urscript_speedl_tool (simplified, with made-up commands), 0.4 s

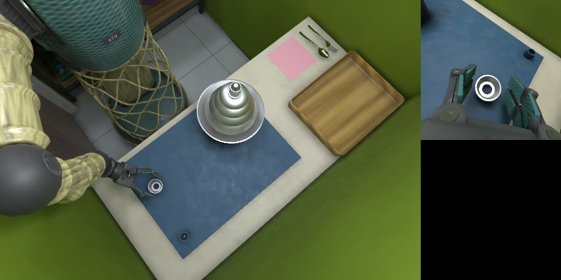R -230 1043 70, 70 66 -28, -36 -1 -93, 68. Camera 1116, 0 97 23, 100 0 0

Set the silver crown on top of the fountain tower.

speedl(in_tool([-0.007, 0.002, 0.044, 0.00, 0.00, 0.00]), a=5)
rq_move(99)
